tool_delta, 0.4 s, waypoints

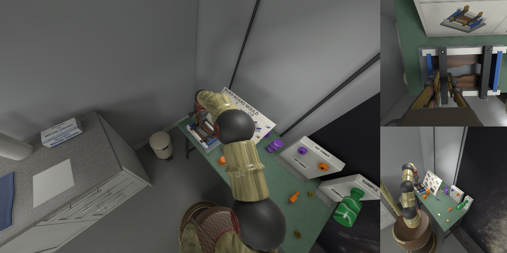R 69 797 551, 0 100 0, 61 0 -80, 18. Base. Camera 877, 0 84 55, 100 0 0

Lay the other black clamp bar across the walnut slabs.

R500501512500500500482 B500500500
